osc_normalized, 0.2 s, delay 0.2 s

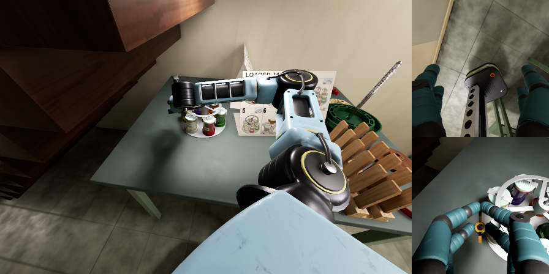R 558 -368 157, 67 -36 -65, -47 -88 0, 0, tips 19 -6 130, 19 7 130, -19 15 131, -19 -16 131. L 203 498 132, 0 0 -100, 87 -50 0, 112, tips 19 66 131, 19 -66 131, -19 -66 131, -19 66 131. Base. Head -47 46. Camera 106 -59 516, 47 -51 -72, -73 -68 0

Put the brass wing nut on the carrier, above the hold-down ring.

[-0.039, -0.259, 0.082, 0.002, 0.004, 0.092, 1.00, 0.000, 0.000, 0.000, 0.000, 0.000, 0.000, 0.000, 0.000, 0.000, 0.000, 0.000, 0.000, 0.000, -0.002, 0.001, 0.000, 0.000, 0.000, -1.00, 0.000, 0.000, 0.000, 0.000, 0.000, 0.000, 0.000, 0.000, 0.000, 0.000, 0.000, 0.000, 0.000, 0.000, 0.000, 0.000, 0.000]
